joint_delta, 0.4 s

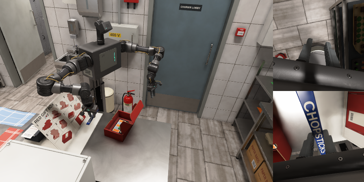R joints 102 76 -114 130 -73 6 29, 322 -403 986, -10 20 -98, -91 -42 1, 23. L joints 88 28 -105 106 -70 -17 -12, 526 179 942, 21 -3 -98, 2 -100 4, 30. Torso joints 819. Base. Camera 1173 -1038 1930, -47 68 -57, 81 59 4

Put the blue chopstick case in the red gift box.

R510337520372530556603498 L502500501502499501502500 T499 B500500500
